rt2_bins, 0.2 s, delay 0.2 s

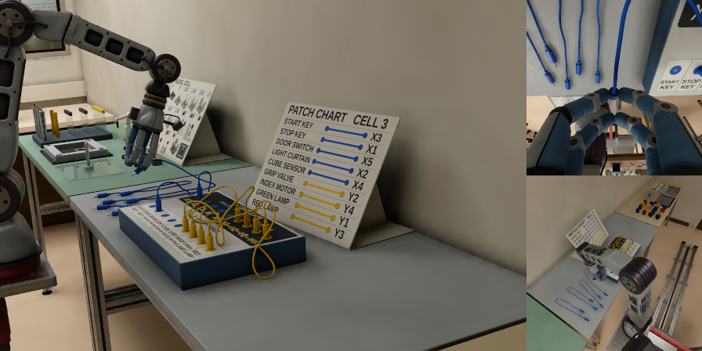R 656 -102 143, -40 -2 -92, 2 -100 1, 9, tips 18 -12 146, 18 12 147, -18 7 146, -18 -7 146. Base. Camera 219 -1824 510, 41 88 -23, 90 -43 -6

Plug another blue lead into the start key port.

0 127 111 140 128 100 128 255 128 128 128 128 128 128 128 128 128 128 128 128 128 128 128
